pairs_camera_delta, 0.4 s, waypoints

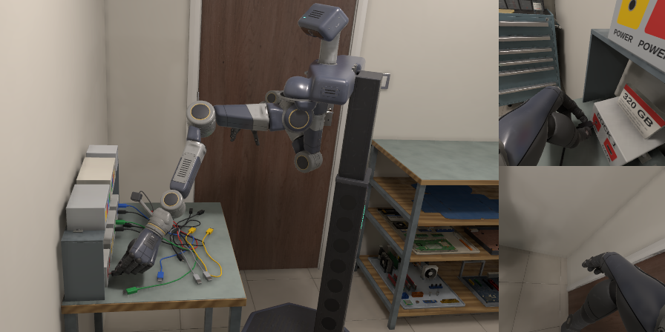R -19 -111 2238, -8 93 36, -95 -18 26, 96, tips 15 -12 123, 21 106 124, 4 106 125, -13 107 122, -28 104 102. L -361 287 1390, -70 69 19, -12 -37 92, 1, tips 14 -34 125, 16 -56 126, 7 -45 63, -10 -43 56, -22 -42 51. Base. Camera 834, 8 -93 -36

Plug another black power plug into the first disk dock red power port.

R: position x=-1 y=+0 z=+0 | L: position x=-5 y=-1 z=+1 rotation rx=+0.0 ry=+0.1 rz=+0.2 grip=-1 thumb thumb_x=+4 thumb_y=-22 thumb_z=-8 index index_x=+4 index_y=+21 index_z=-9 middle middle_x=+0 middle_y=+0 middle_z=+0 ring ring_x=+0 ring_y=+0 ring_z=+0 little little_x=+1 little_y=+1 little_z=+1 | base forward=+0 left=+0 turn_left=-0.1
